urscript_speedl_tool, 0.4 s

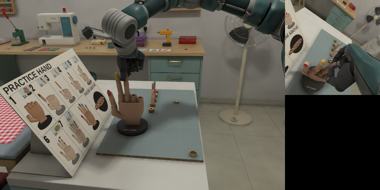R -62 273 726, -5 100 4, 23 -3 97, 4, tips 18 33 107, 18 58 109, 7 45 63, -10 42 56, -22 41 51. Base. Camera 1290, -1 42 91, 100 3 0

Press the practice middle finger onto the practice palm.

speedl(in_tool([0.001, 0.000, -0.008, 0.00, 0.00, 0.00]), a=5)
rq_move(255)
set_thumb([-0.001, -0.012, 0.009])
set_index([-0.002, 0.012, 0.011])
set_middle([0.000, 0.000, 0.000])
set_ring([0.000, 0.000, 0.000])
set_little([0.000, 0.000, 0.000])
set_base([0.000, 0.000, 0.000])
